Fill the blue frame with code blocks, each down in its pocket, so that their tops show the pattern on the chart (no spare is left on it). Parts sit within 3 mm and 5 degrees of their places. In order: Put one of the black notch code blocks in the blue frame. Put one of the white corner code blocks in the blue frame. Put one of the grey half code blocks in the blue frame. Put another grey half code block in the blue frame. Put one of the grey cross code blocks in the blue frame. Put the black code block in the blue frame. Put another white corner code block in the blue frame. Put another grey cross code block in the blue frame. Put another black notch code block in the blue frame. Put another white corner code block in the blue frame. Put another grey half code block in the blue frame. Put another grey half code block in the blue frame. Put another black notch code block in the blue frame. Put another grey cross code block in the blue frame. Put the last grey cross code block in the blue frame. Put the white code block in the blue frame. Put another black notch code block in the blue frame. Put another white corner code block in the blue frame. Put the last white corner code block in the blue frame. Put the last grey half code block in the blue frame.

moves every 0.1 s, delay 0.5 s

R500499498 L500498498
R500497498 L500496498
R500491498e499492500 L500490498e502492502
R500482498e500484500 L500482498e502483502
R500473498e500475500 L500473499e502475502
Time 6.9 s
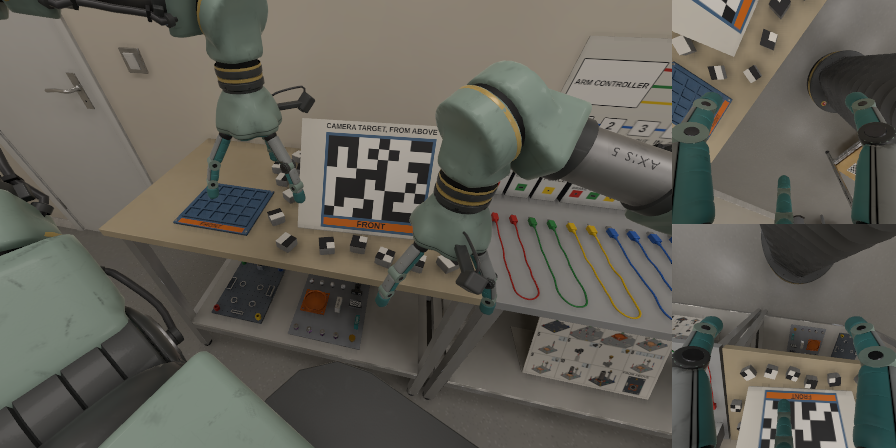C543 R539582313500600500418500558142t500418647i571541647m429541647e598538279 L472565353500600500582500443142t500582647i571459647m429459647e412495318 E535543

R501467498e499470500 L500467498e503471501
R501467498e499470500 L500467498e503471501
R501470499e499472500 L501469498e503472502
R500472499e499473501 L501472498e502473503
R500473499e499474501 L501473499e502473503
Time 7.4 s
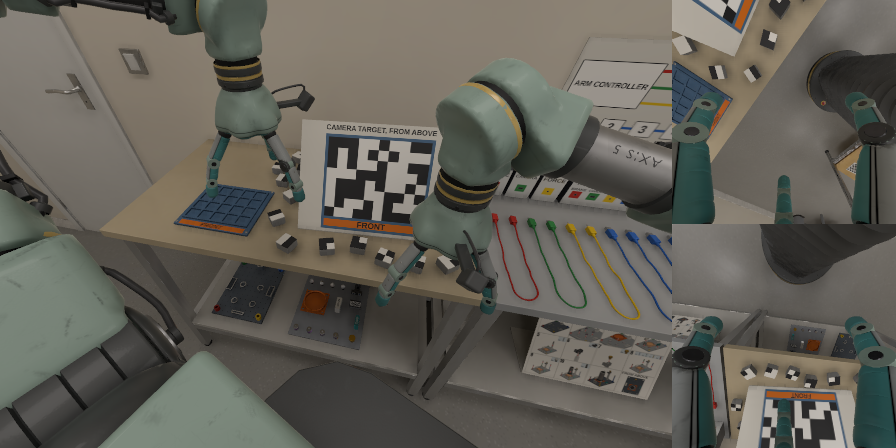C543 R539582313500600500418500558142t500418647i571541647m429541647e598538279 L472564353500600500582500443142t500582647i571459647m429459647e412494317 E535543

R500472499e499473501 L500472499e502473502
R500473498e500475500 L500473498e502474502
R500475498e500476500 L500474498e501476503
R500479498e500480501 L500479498e501478505
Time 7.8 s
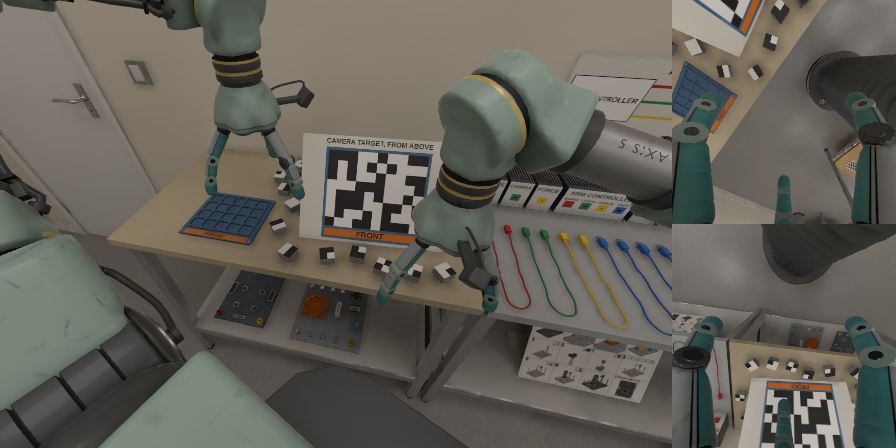C543 R539580313500600500418500558142t500418647i571541647m429541647e598537279 L472563353500600500582500443142t500582647i571459647m429459647e412494317 E535543

R500487498e500487501 L500487498e501485505
hold
hold
hold
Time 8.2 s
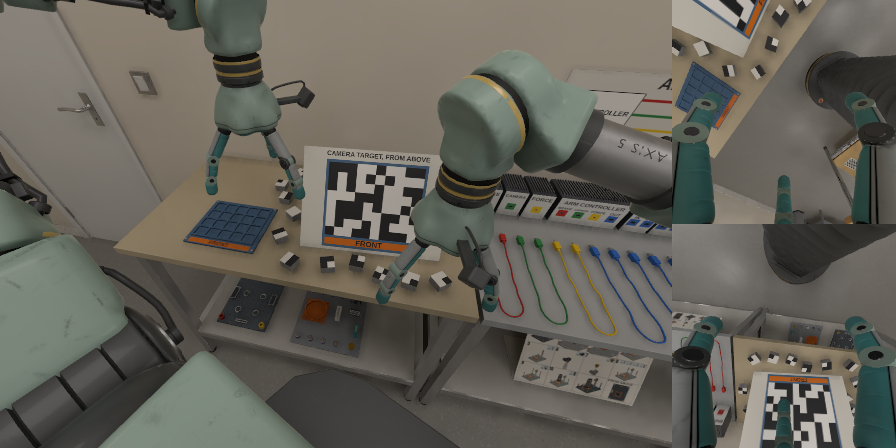C543 R539580313500600500418500558142t500418647i571541647m429541647e598537279 L472563353500600500582500443142t500582647i571459647m429459647e412494317 E535543

hold
hold
hold
R501498498
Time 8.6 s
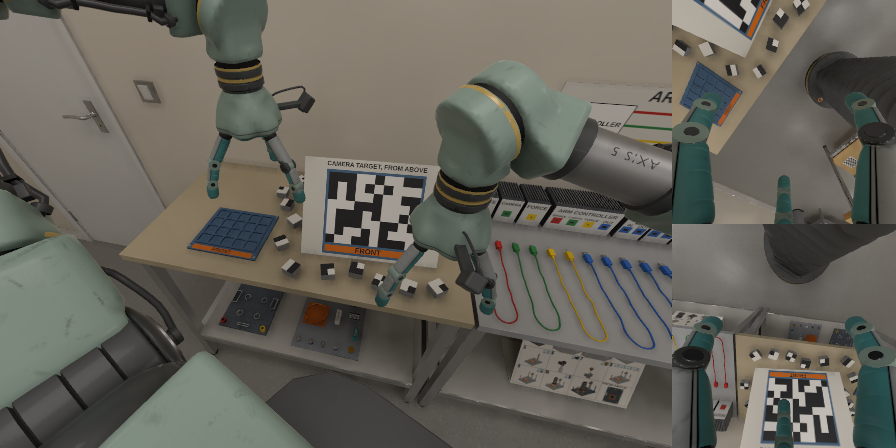C543 R539582313500600500418500558142t500418647i571541647m429541647e598538280 L472565353500600500582500443142t500582647i571459647m429459647e412495318 E535543

R504499498500501501500
R508500497498503502500
R513501495497505503500
R518502494495507504500
R523503492494509505500
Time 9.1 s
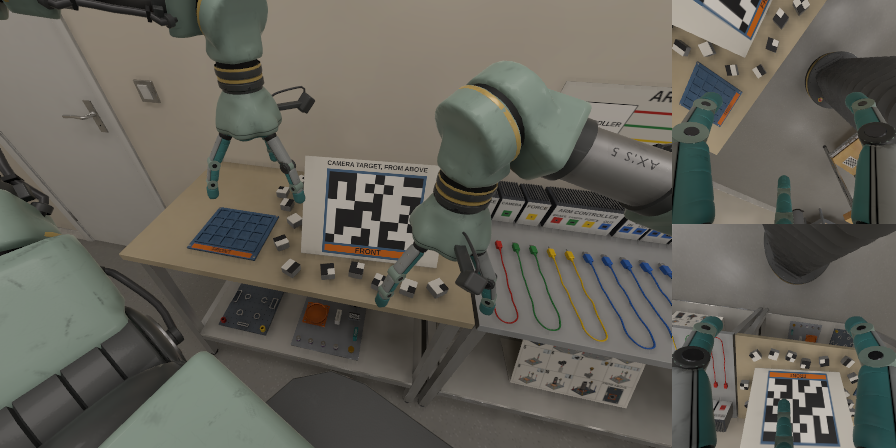C543 R538582313500600500418500558142t500418647i571541647m429541647e598538279 L472565353500600500582500443142t500582647i571459647m429459647e412495318 E535543

R528505490492511506500
R533506488491513508500
R537507485489514509500
R541509482488516510500
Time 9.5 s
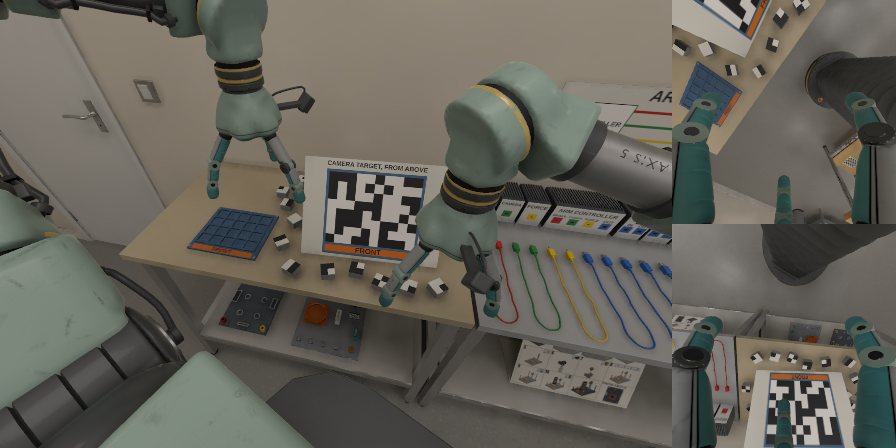C543 R541582313498600498420500560142t500418647i571541647m429541647e600539278 L472565353500600500582500443142t500582647i571459647m429459647e412495318 E535543

R544510478487518511500
R547511474486519512500
R550512469485520513500
R551513465484522513500
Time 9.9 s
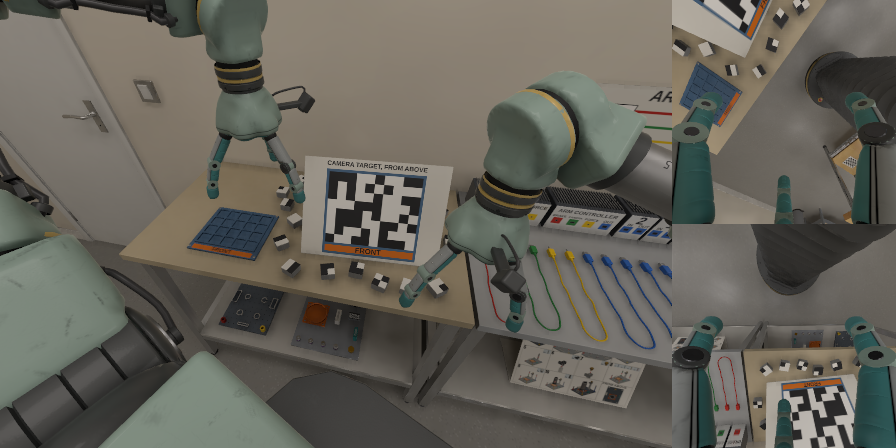C543 R549584310490599490428500569142t500418647i571541647m429541647e608544273 L472565353500600500582500443142t500582647i571459647m429459647e412495318 E535543

R552513460483523514500 L500498498
R552512456483524514500
R552511452482524515500
R551510447482525515500
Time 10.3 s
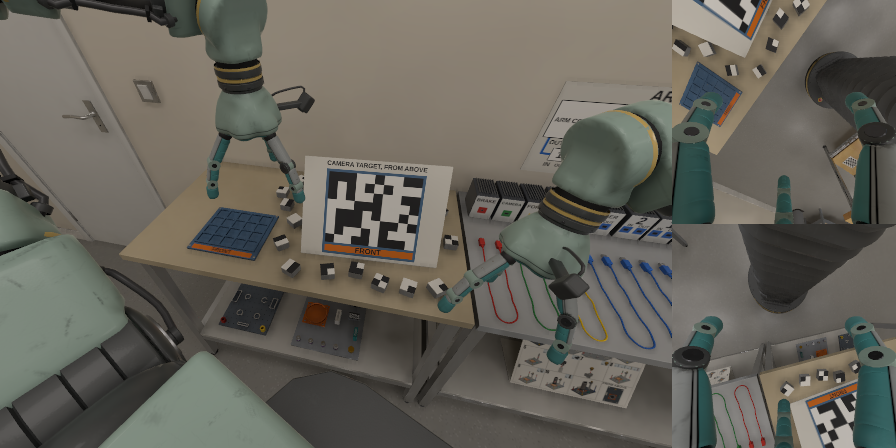C543 R564588303474594479444503583142t500418647i571541647m429541647e620552261 L472565353500600500582500443142t500582647i571459647m429459647e412495318 E535543

R550508443482526515500
R549506439483526515500
R547502437485526515500
R545500436487525513500
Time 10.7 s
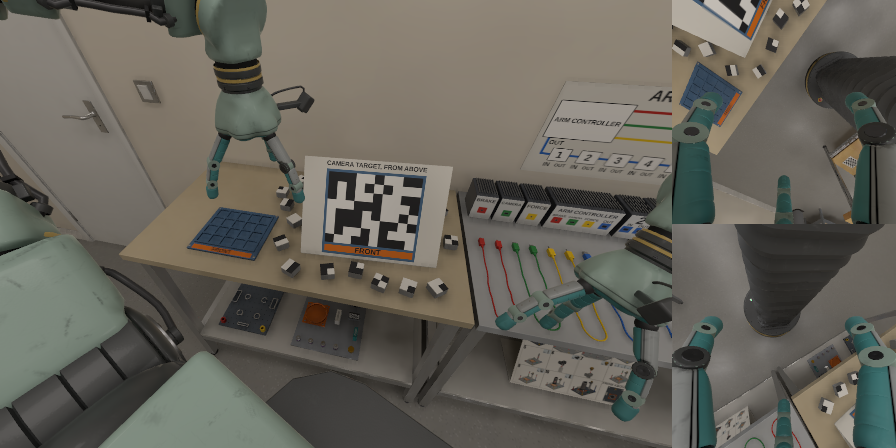C543 R581592290452583472467513594142t500418647i571541647m429541647e632561242 L472565353500600500582500443142t500582647i571459647m429459647e411495318 E535543

R544498435490524510500
R543498436495522505500
R543499436501519500500
R543500437507514493500
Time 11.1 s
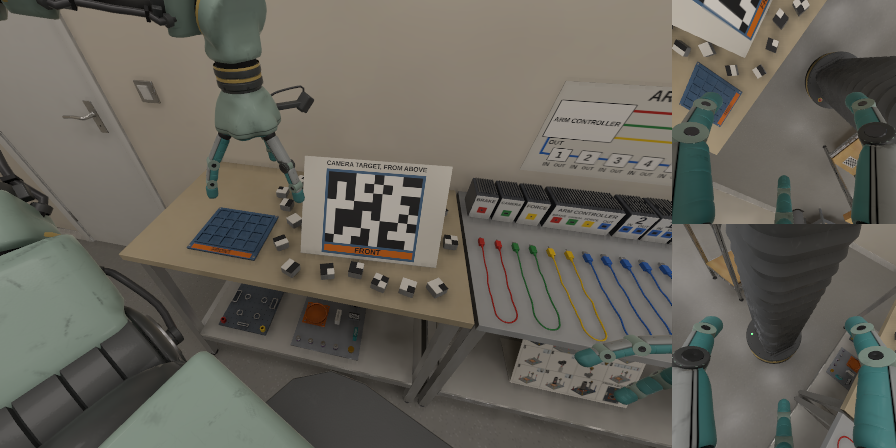C543 R598595271429566475493529595142t500418647i571541647m429541647e639567216 L472565353500600500582500443142t500582647i571459647m429459647e411495318 E535543

R544502436512509485500
R545503436515504478500
R546503434516498473500
R546501433515493469500
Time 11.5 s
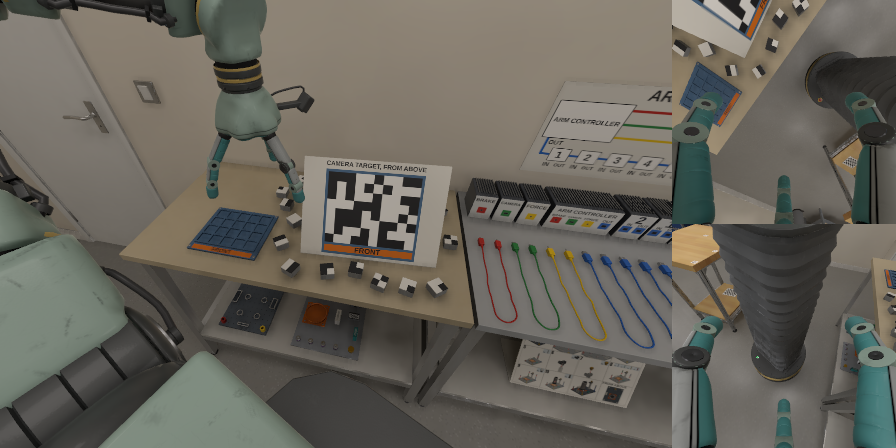C543 R613595250416553491516541590142t500418647i571541647m429541647e639565188 L472565353500600500582500443142t500582647i571459647m429459647e411495318 E535543

R545498432513488467500
R542494431510486467500
R538490432506484469500
R533487434503483471500
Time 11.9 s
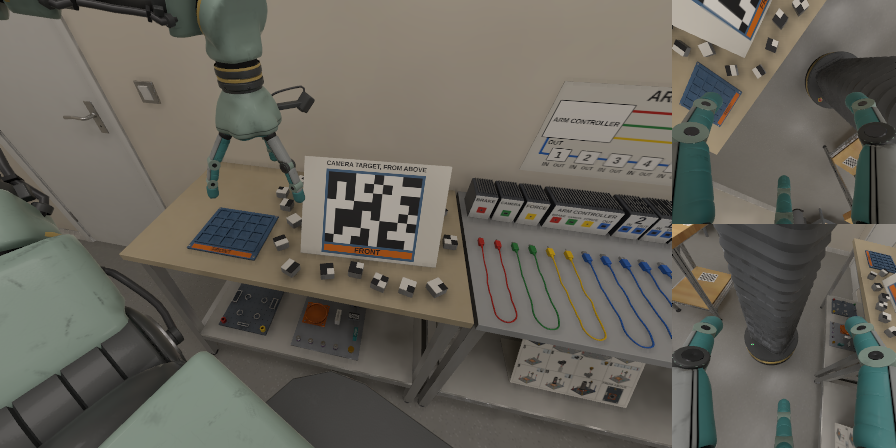C543 R629596228424564510534526590142t500418647i571541647m429541647e633555165 L472565353500600500582500443142t500582647i571459647m429459647e411495319 E535543

R528485437500483474500
R523483441498484477500
R519482446496486480500
R514482452495487483500
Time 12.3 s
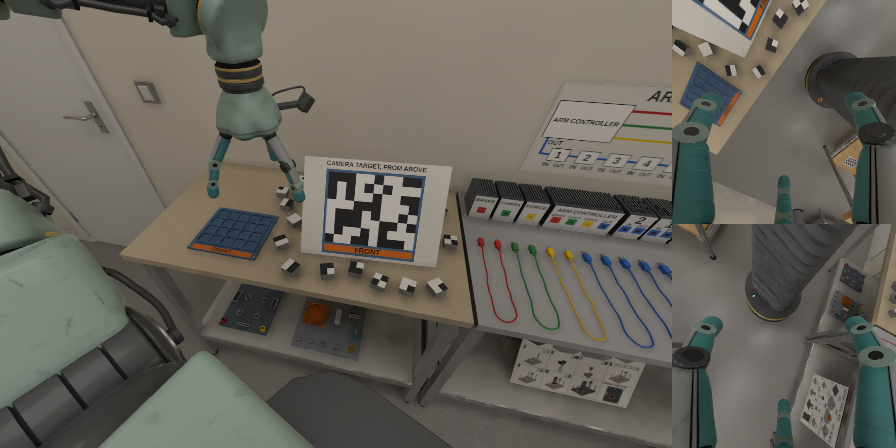C543 R646597205451586516528499596142t500418647i571541647m429541647e623545148 L472564354500600500582500443142t500582647i571459647m429459647e411495319 E535543

R511483459495489486500
R507485466495491489500
R505488474496493492500
R503491481497495494500
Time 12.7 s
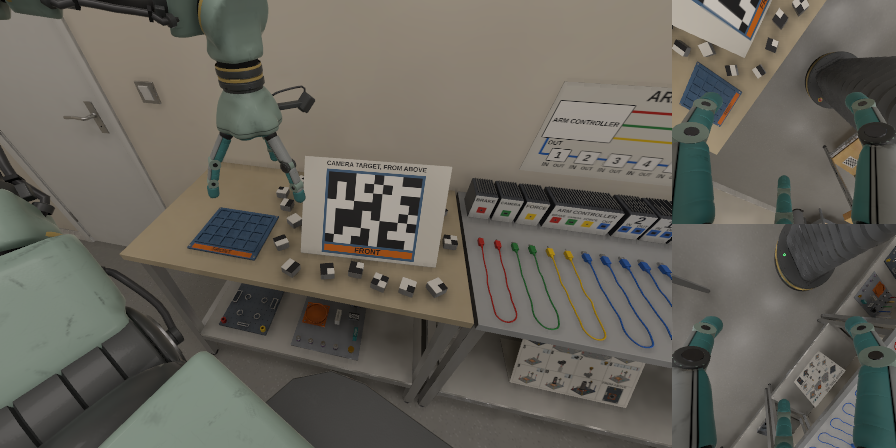C543 R658593182478597511506491599142t500418647i571541647m429541647e612537138 L472564354500600500582500443142t500582647i571459647m429459647e412495319 E535543

R501494489498497497500
hold
hold
hold
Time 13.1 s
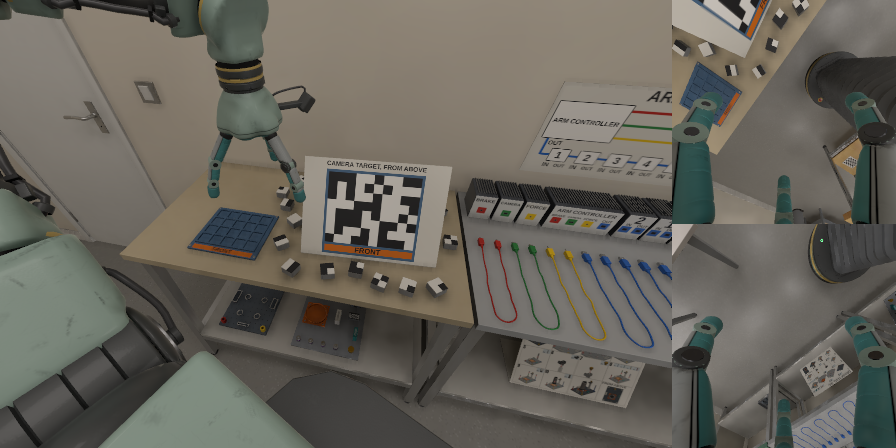C543 R663588167495600503491496600142t500418647i571541647m429541647e604531132 L472565354500600500582500443142t500582647i571459647m429459647e412495319 E535543

hold
hold
R497498499
R497497499
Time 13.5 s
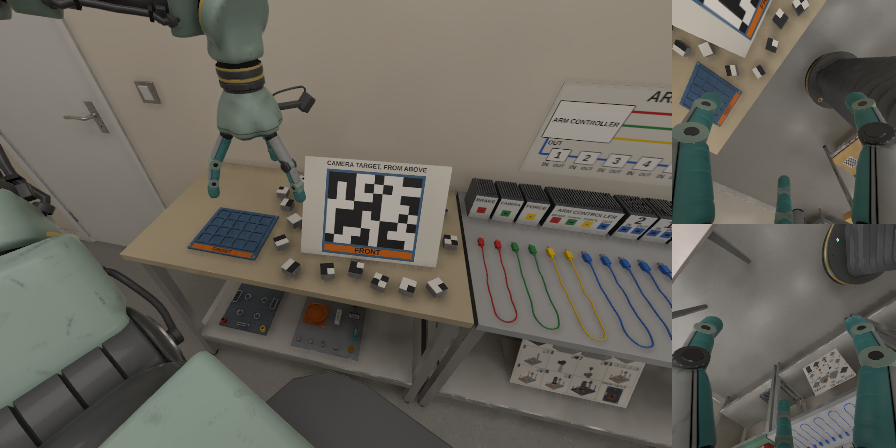C543 R664586162500600500486500599142t500418647i571541647m429541647e601529131 L472565354500600500582500443142t500582647i571459647m429459647e412495319 E535543

R497497499
hold
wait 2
B501500502
B503501508
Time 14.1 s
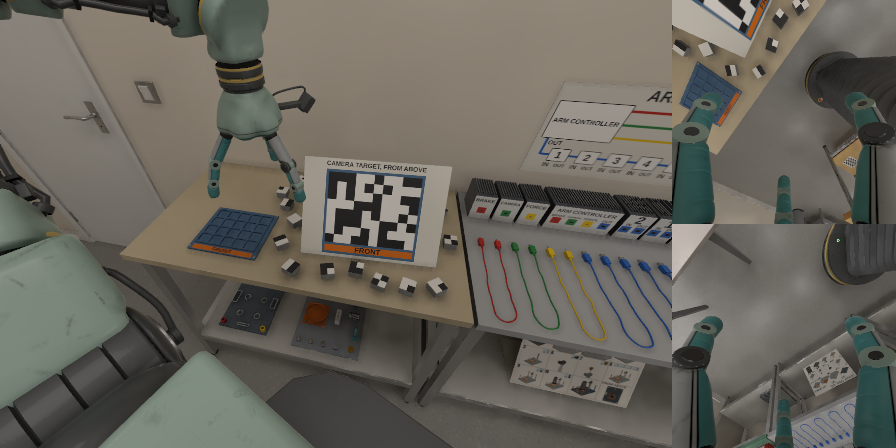C543 R664586162500600500486500599142t500418647i571541647m429541647e601529131 L472565354500600500582500443142t500582647i571459647m429459647e412495319 E535543

B505502515
B507502523
B510503530
B512504537
B514505543
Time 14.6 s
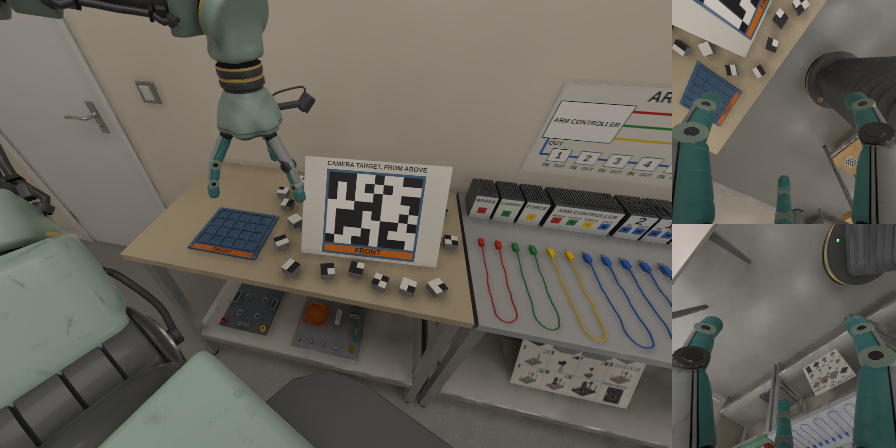C543 R664585162500600500486500599142t500418647i571541647m429541647e601529131 L472564354500600500582500443142t500582647i571459647m429459647e412495320 E535543

B516505549
B518506556
B520507561
B522508566
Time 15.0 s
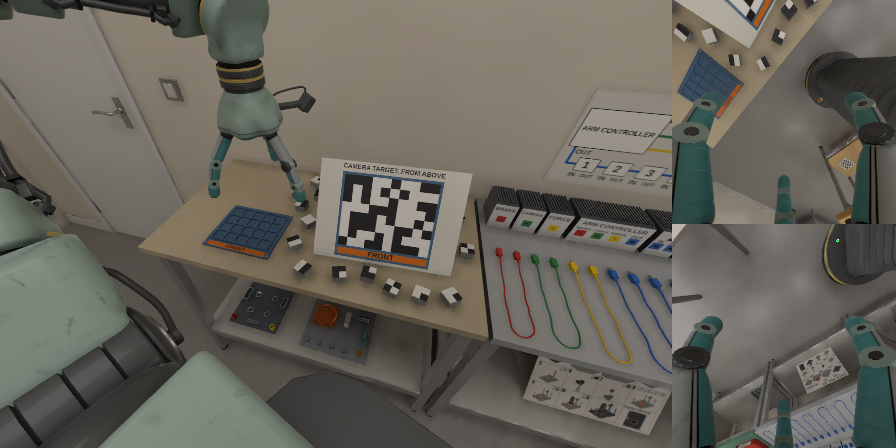C543 R664586162500600500486500599142t500418647i571541647m429541647e600529129 L472564354500600500582500443142t500582647i571459647m429459647e413495321 E535543

B523509571
B524509576
B525509579
B527510581
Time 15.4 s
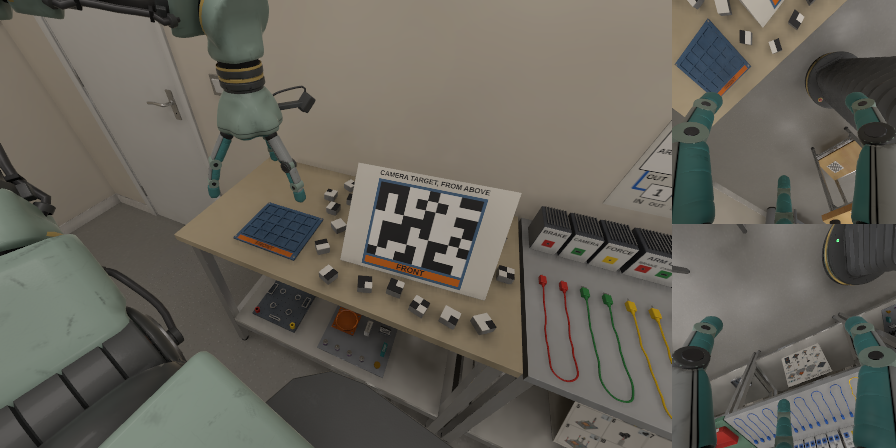C543 R664586162500600500486500599142t500418647i571541647m429541647e598529128 L472564354500600500582500443142t500582647i571459647m429459647e414495321 E535543

B527510584
B528510586
B528511587
B528511587
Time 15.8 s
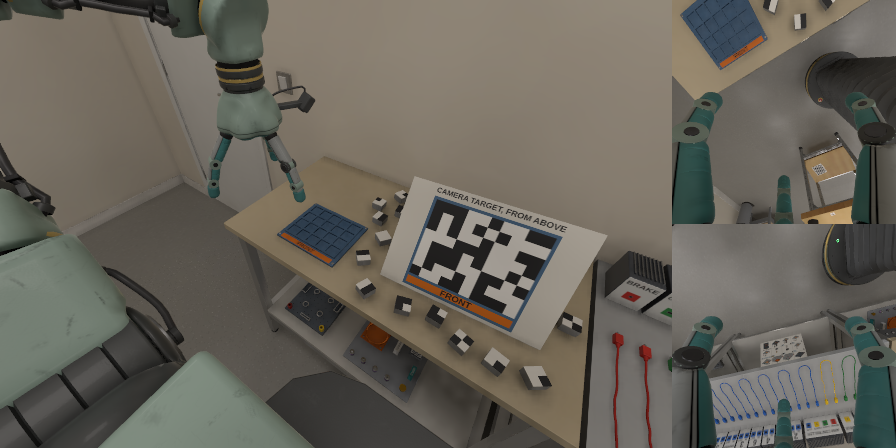C543 R664586162500600500486500599142t500418647i571541647m429541647e597529127 L472565354500600500582500443142t500582647i571459647m429459647e414495321 E535543

B528511587
B528510586
B527510585
B526510583
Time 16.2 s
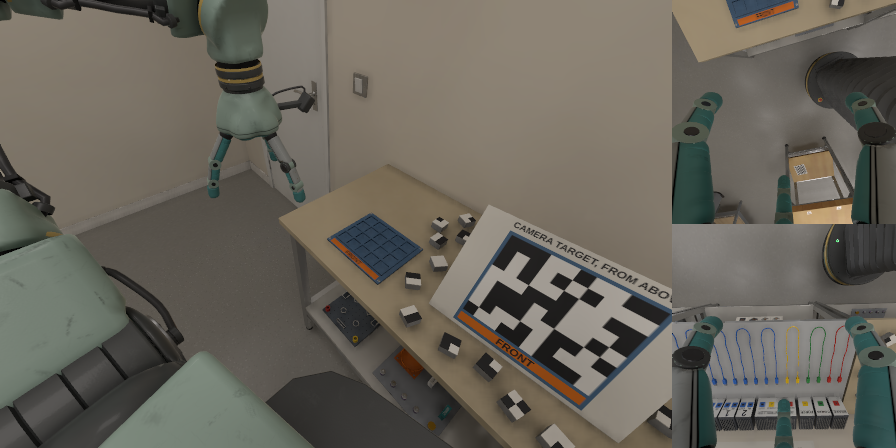C543 R664586162499600500486500599142t500418647i571541647m429541647e597529126 L472564354500600500582500443142t500582647i571459647m429459647e414495321 E535543

B526510580
B525509576
B524509572
B522508568
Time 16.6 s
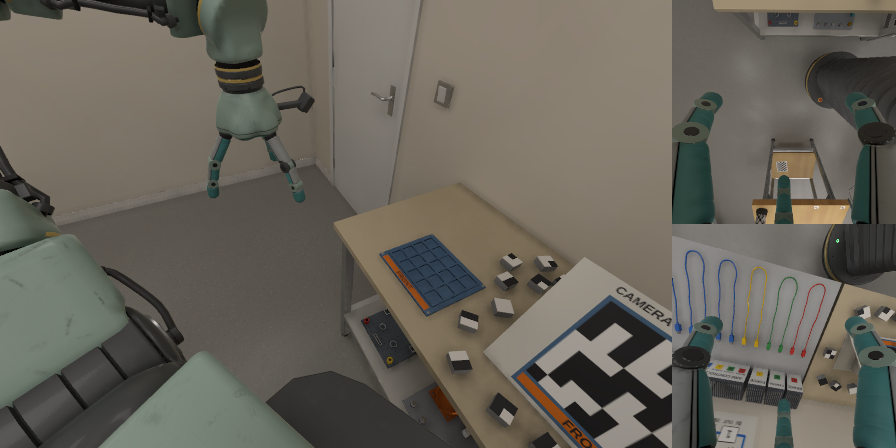C543 R664585162500600500486500599142t500418647i571541647m429541647e597529126 L472565354500600500582500443142t500582647i571459647m429459647e414495320 E535543

B520507564
B519507558
B517506552
B515505546
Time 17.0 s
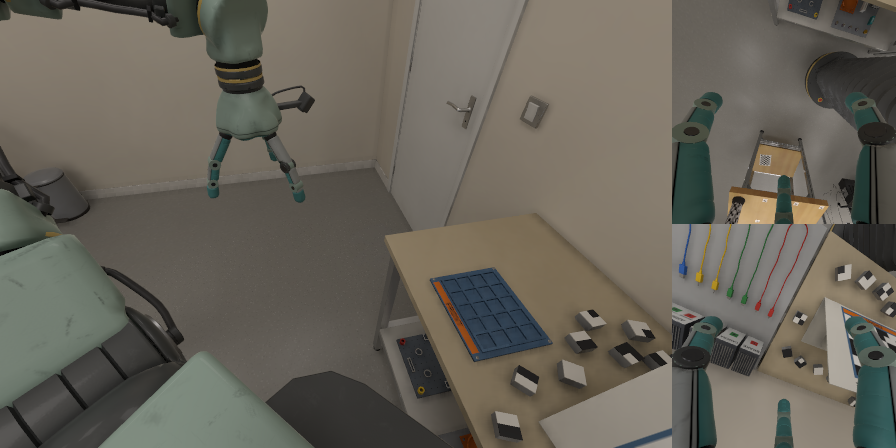C543 R664585162499600500486500599142t500418647i571541647m429541647e598529127 L472565354500600500582500443142t500582647i571459647m429459647e413495320 E535543

B513504540
B511504532
B508503525
B506502518
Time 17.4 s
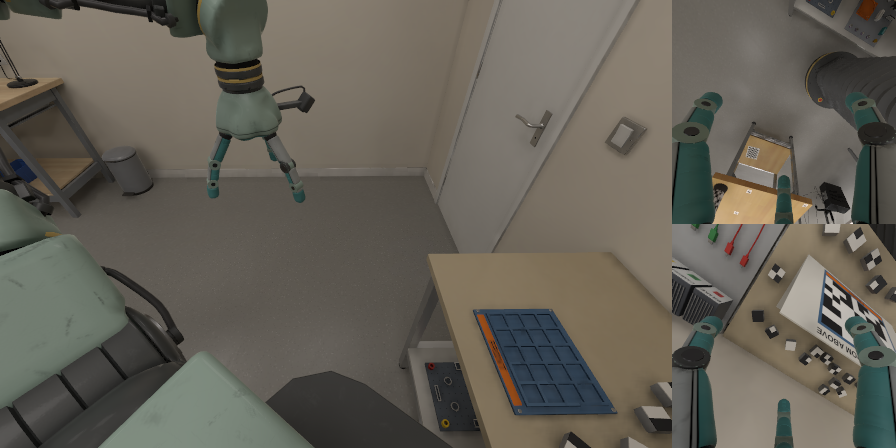C543 R664586162500600500486500599142t500418647i571541647m429541647e598529128 L472564354500600500582500443142t500582647i571459647m429459647e413495320 E535543

B504501511
hold
hold
hold
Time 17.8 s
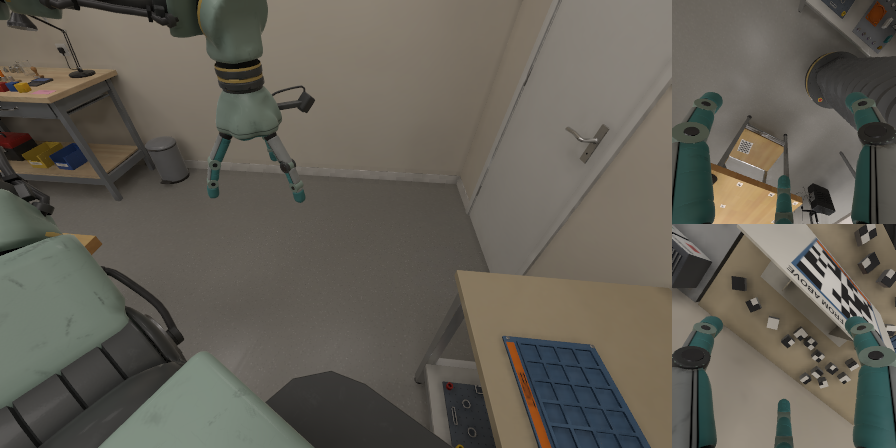C543 R664585161500600500486500599142t500418647i571541647m429541647e600529129 L472565354500600500582500443142t500582647i571459647m429459647e412495319 E535543

hold
hold
hold
E492501
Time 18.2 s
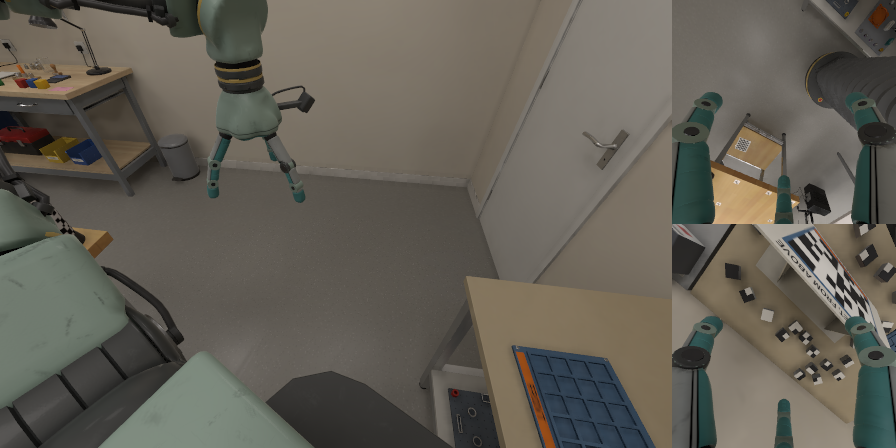C543 R664585161500600500486500599142t500418647i571541647m429541647e601529130 L472565354500600500582500443142t500582647i571459647m429459647e411495319 E535543

E472502
E444504
E413506
E384508
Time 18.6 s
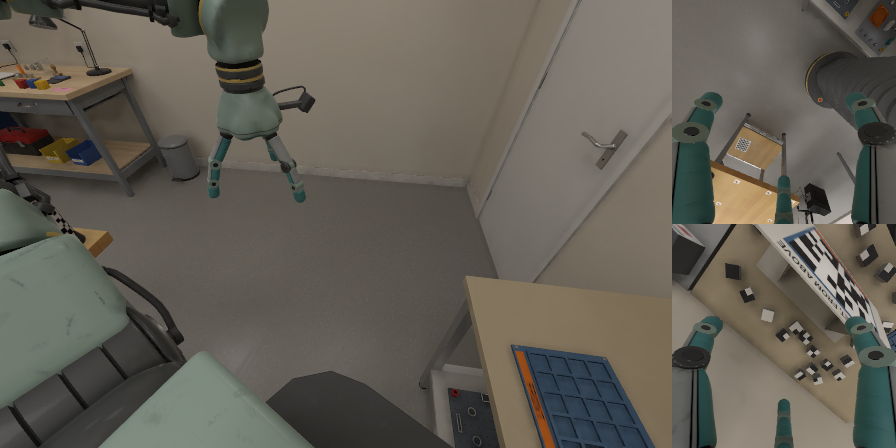C543 R664586162500600500486500599142t500418647i571541647m429541647e601529131 L472564354500600500582500443142t500582647i571459647m429459647e412495320 E535543

E360510
E343511
E334512
E333512
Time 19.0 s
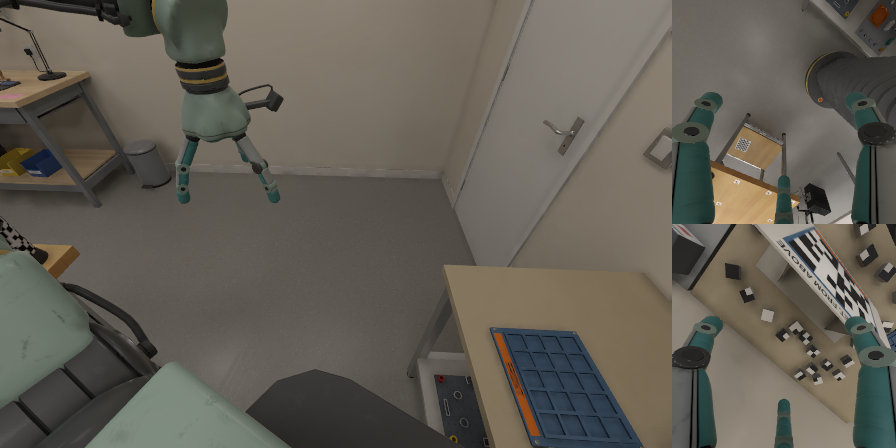C543 R672585184500600500473500596142t500418647i571541647m429541647e614529145 L456564349500600500589500454142t500582647i571459647m429459647e401495306 E527544

E340512
E354511
E376509
E404507
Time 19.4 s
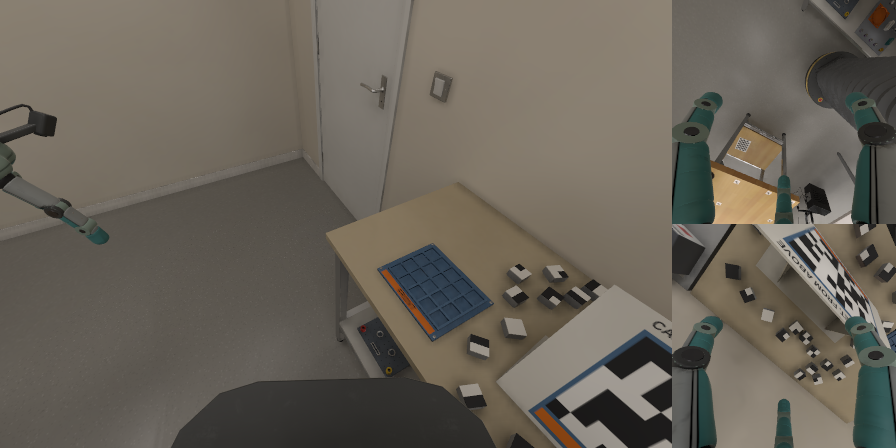C546 R670584286500600500424500565142t500418647i571541647m429541647e643528221 L399564304500600500599500511142t500582647i571459647m429459647e376494238 E493546

E436505
hold
hold
hold
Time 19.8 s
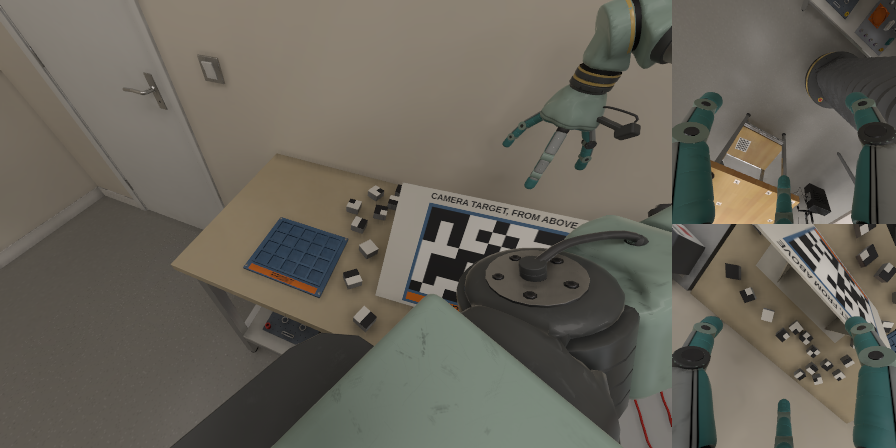C549 R600584378500600500400500504142t500418647i571541647m429541647e619527311 L377563224500600500571500570142t500582647i571459647m429459647e400493158 E455549

hold
hold
hold
hold
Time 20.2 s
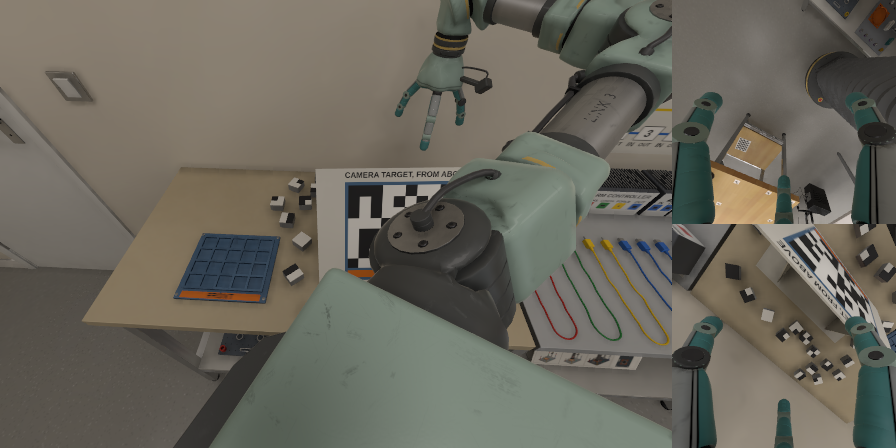C550 R556583400500600500403500477142t500418647i571541647m429541647e593526340 L384562190500600500549500587142t500582647i571459647m429459647e424493133 E439550

R499504501500496500500t500508500i493496500m507496500
R497512504500492500500t500512500i490494500m510494500
R494522507500486500500t500511500i490494500m510495500
R492530510500481500500t500508499i491495499m509495499
R489539514500476500500t500506500i491495500m509495500
R487546517501472500500t500505500i490495500m509494500
R485554519501468500500t500506500i490494500m510494500
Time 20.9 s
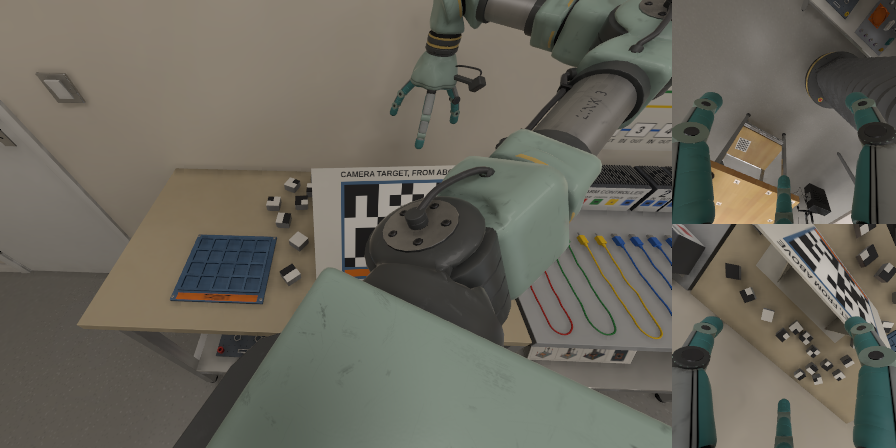C550 R555584400500600500403500475142t500420647i569540647m431540647e592527341 L384562189500600500548500588142t500582647i571459647m429459647e425493132 E438550

R485559521501465501500t500507500i490494500m510494500
R484563522500463501500t500508500i490494500m510494500
R484564522501464500500t500508500i490494500m510494500
R485562520501466500500t500508500i496497500m505497500
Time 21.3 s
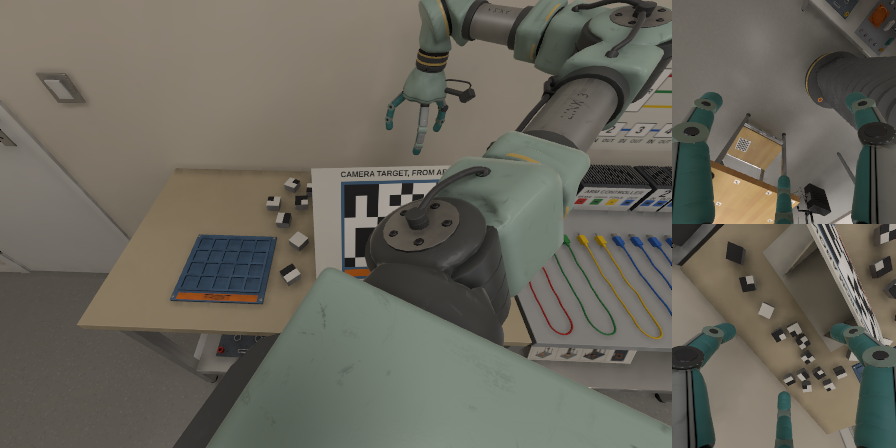C550 R552594404500600499411500455114t500434647i556532647m444532647e589530345 L384562189500600500548500588142t500582647i571459647m429459647e425493133 E438550

R486557518501469500500t500509500i496497500m504498500
R489549515501473500500t500508500i497498500m504498500
R490541513501477500500t500501500i498499500m502499500
R493532510501482500500t500503500i493496499m507496499
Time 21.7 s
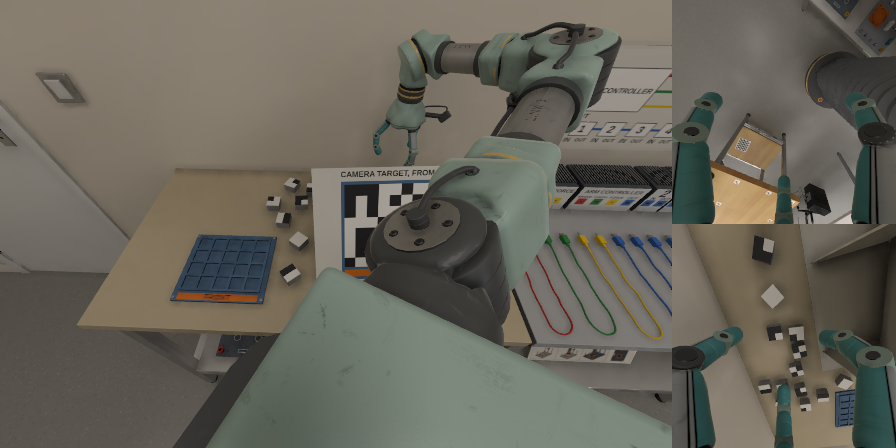C550 R547614412500600499436499423090t500442647i544525647m456525647e582538353 L384562189500600500548500588142t500582647i571459647m429459647e425493132 E438550

R494525507501486500500t500503500i499500500m501499500
R497517504501490500500t500505500
R498511502501494500500t500501500i500501500m499500500
R499505501t500503500i501501500m499501500
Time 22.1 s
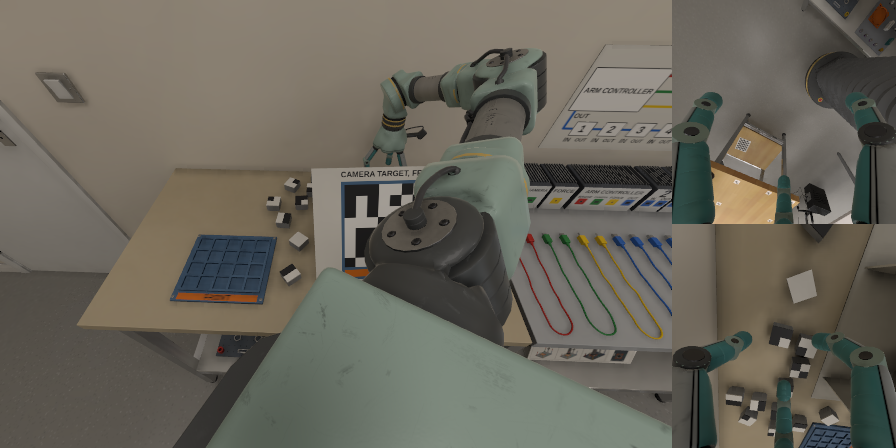C550 R542635418500600499470499405073t500452647i538521647m462522647e571547361 L384562189500600500548500588142t500582647i571459647m429459647e425493132 E438550

R499501500500498500500
R500499499500499500500i501500500
hold
hold
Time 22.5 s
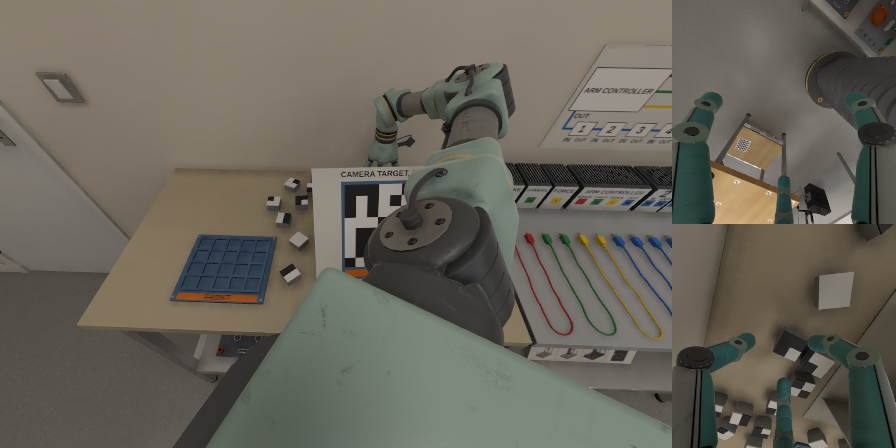C550 R539646422500600500489500401067t500456647i535520647m466520647e564553365 L384562189500600500548500588142t500582647i571459647m429459647e425493132 E438550

R500500499t500503500i497499500m502499500
R500502499t500504499i495497499m505497499
R500506499t500503500i498499500m502499500
R501509499t500503499i496498499m504498499
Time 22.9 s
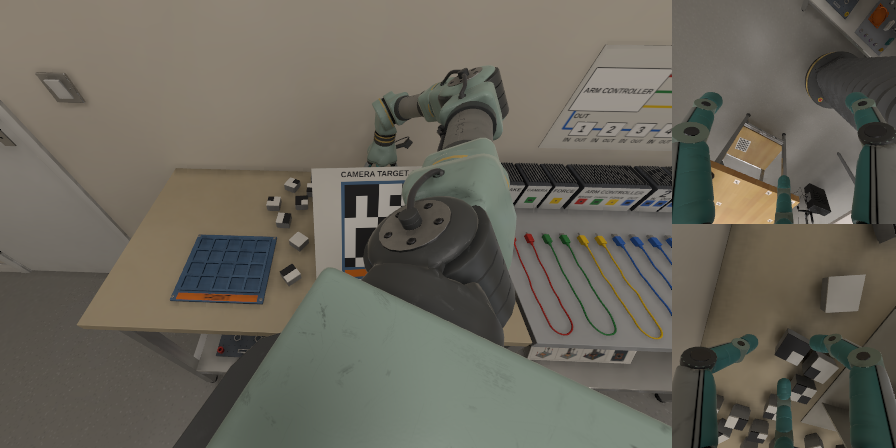C550 R539647423500600500492500400066t500459647i535521647m465520647e562554366 L384562189500600500548500588142t500582647i571459647m429459647e425493132 E438550

R501513499t500500501i501500500m499500500
R501515499t500500501i501500500m500500501
R500514499t500503500i496498500m504498500
R500511498i498499500m502499500
R500506499t500504499i497499500m503498499
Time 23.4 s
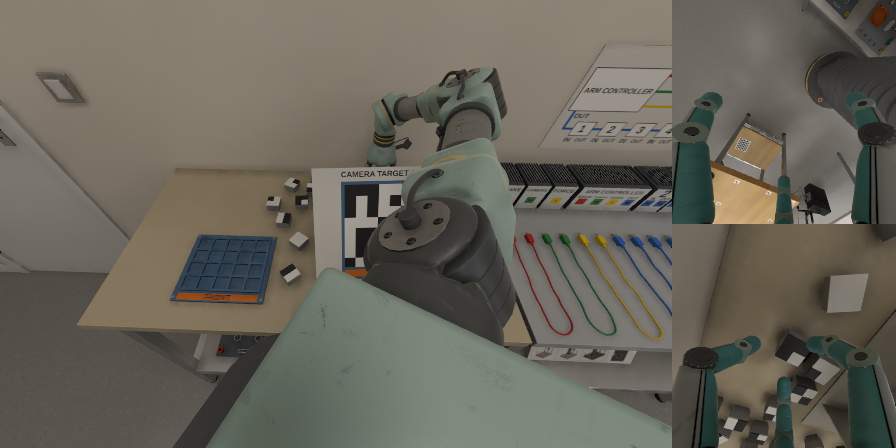C550 R539649423500600500492500400059t500462646i532519646m468519646e562555366 L384562189500600500548500588142t500582647i571459647m429459647e425493132 E438550

Rt500505499i496498499m504497499
R500500498t500504500i497498500m504498500
R500499497t500504501i497498501
Rt500503501i501500501m503499501
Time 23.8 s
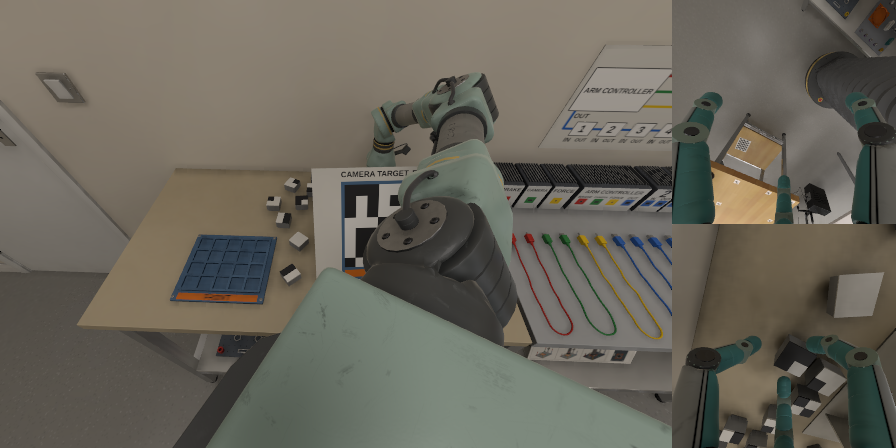C550 R539654423500600500492500400057t500463647i532518646m469518647e559558366 L384562189500600500548500588142t500582647i571459647m429459647e425493132 E438550

R501498497t500501500i499500500m501499500
R501496498t500502498i495498498m505498498
R501492498
R500483499t500504499i493497498m506497498
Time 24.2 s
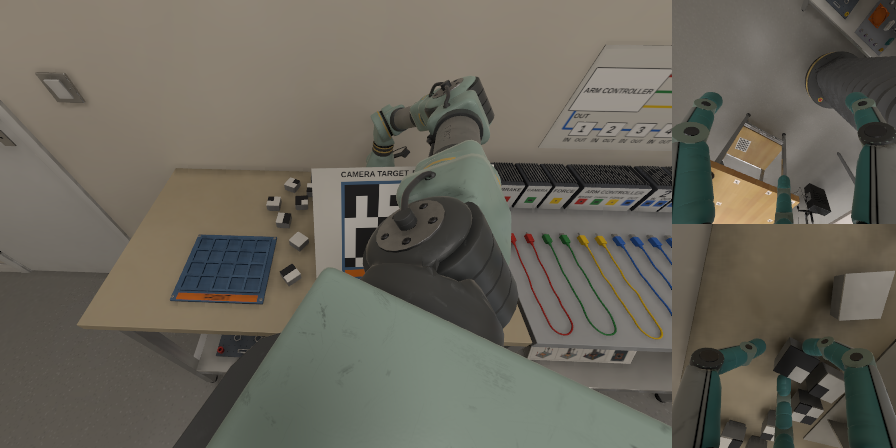C550 R539656423500600500492500400047t500469646i528516646m473515646e558559367 L384562189500600500548500588142t500582647i571459647m429459647e425493132 E438550

R500474498
R500468498m506498499
R500468498i494498499
R501476499
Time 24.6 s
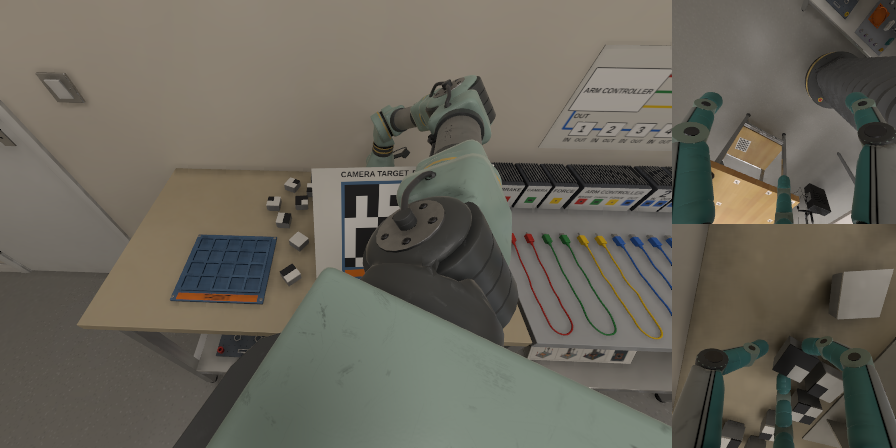C550 R539656422500600500492500400044t500472646i528515646m474514646e559558367 L385562189500600500548500588142t500582647i571459647m429459647e425493132 E438550

hold
hold
hold
hold
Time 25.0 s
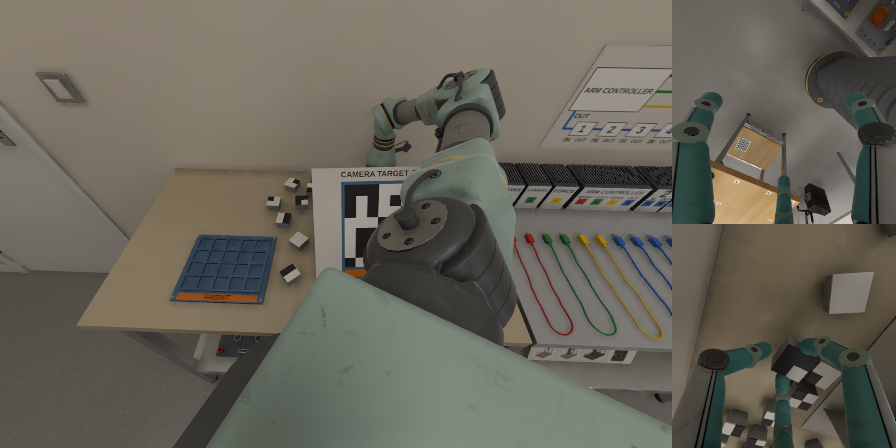C550 R539649422500600500492500400039t500475645i527514646m474512646e562555365 L384562189500600500548500588142t500582647i571459647m429459647e425493132 E438550

hold
R500498498
R499498498
hold
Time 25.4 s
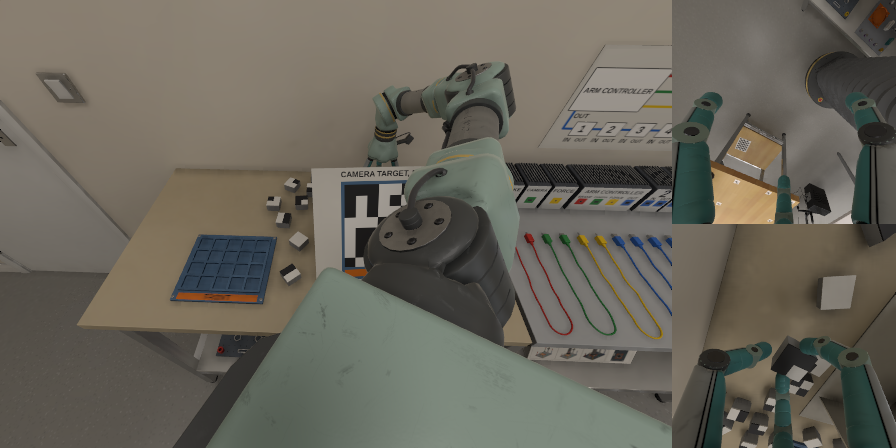C550 R539644422500600500492500400039t500476645i527513646m475512646e564552365 L384562189500600500548500588142t500582647i571459647m429459647e425493132 E438550

R499498498
hold
hold
hold
R493496496500498500500
